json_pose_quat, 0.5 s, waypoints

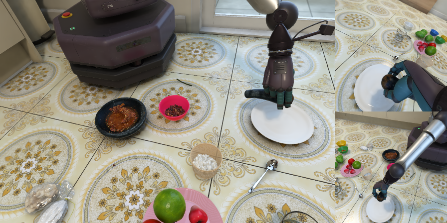R 693 323 125, 7 30 -95, 68 -71 -17, 40, tips 15 18 124, 23 73 125, 6 73 126, -10 43 56, -22 42 51. Camera 958 -174 592, -63 25 -73, 45 89 -9
{"arm": {"position": [0.693, 0.323, 0.125], "rotation": [0.130, -0.920, -0.359, -0.091], "gripper": 0.040, "thumb": [0.015, 0.018, 0.124], "index": [0.023, 0.073, 0.125], "middle": [0.006, 0.073, 0.126], "ring": [-0.010, 0.043, 0.056], "little": [-0.022, 0.042, 0.051]}}

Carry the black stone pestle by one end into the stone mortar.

{"arm": {"position": [0.688, 0.315, 0.133], "rotation": [0.127, -0.921, -0.359, -0.087], "gripper": 0.025, "thumb": [0.019, 0.061, 0.108], "index": [0.021, 0.050, 0.118], "middle": [0.005, 0.050, 0.116], "ring": [-0.010, 0.044, 0.055], "little": [-0.021, 0.041, 0.052]}}
